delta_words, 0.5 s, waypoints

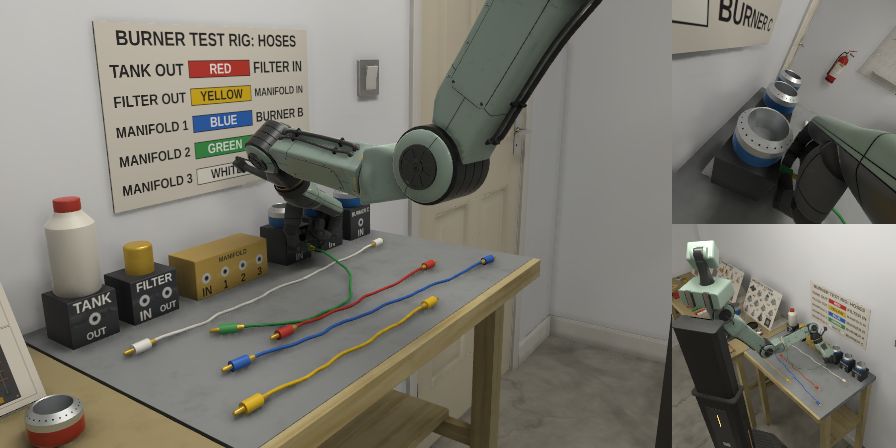R -62 359 1164, -10 99 10, 70 0 72, 0, tips 20 42 127, 25 68 130, 8 54 76, -14 51 68. Base. Camera 383, -1 25 97, 100 2 0

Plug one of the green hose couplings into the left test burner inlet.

R left 10 up 1 away 9 tipaway 0 open 1t505523487i505477485m500500500r500500500 B500500500
